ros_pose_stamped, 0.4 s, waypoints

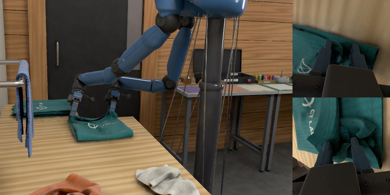R 427 18 850, -14 70 -70, 51 -56 -65, 36. L 596 152 851, -8 63 -77, 51 -64 -58, 36. Base. Camera -263 1711 1384, 27 -94 -23, -96 -28 4
right_pose: {position: {x: 0.4268, y: 0.0181, z: 0.8500}, orientation: {x: -0.882, y: -0.271, z: -0.041, w: 0.384}}
right_gripper: {position: 0.0362}
left_pose: {position: {x: 0.5962, y: 0.1523, z: 0.8507}, orientation: {x: -0.903, y: -0.262, z: -0.051, w: 0.335}}
left_gripper: {position: 0.0357}
base: {forward: 0.0000, left: 0.0000, turn_left: 0.000}

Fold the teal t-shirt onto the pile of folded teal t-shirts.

right_pose: {position: {x: 0.4597, y: -0.0229, z: 0.8664}, orientation: {x: -0.916, y: -0.326, z: -0.123, w: 0.200}}
left_pose: {position: {x: 0.6287, y: 0.1119, z: 0.8659}, orientation: {x: -0.930, y: -0.312, z: -0.127, w: 0.146}}
base: {forward: 0.0001, left: -0.0001, turn_left: 0.000}
